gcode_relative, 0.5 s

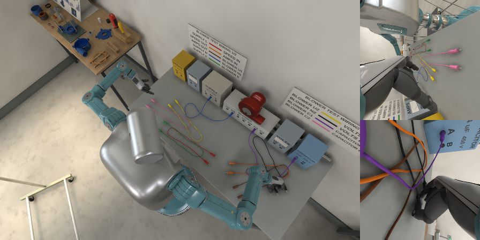R 409 -591 1, -35 -54 -77, 83 -56 1, 4, tips 17 33 106, 18 60 108, 6 43 74. L 380 424 144, 58 -28 -77, 42 91 0, 72, tips 15 12 123, 15 -105 124, 6 -44 74. Base. Camera 25 -376 1358, 23 35 -91, 69 -72 -11

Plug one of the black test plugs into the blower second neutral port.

T1 G91 G1 X0.0 Y0.0 Z0.0 A0.0 B0.0 C0.0 S0.0
T1 M100 (thumb) 1.1 12.6 -6.9
T1 M100 (index) 1.3 -9.8 -6.7
T1 M100 (middle) 0.0 -0.3 -2.9
T2 G91 G1 X0.0 Y0.0 Z0.0 A0.0 B0.0 C0.0 S71.8
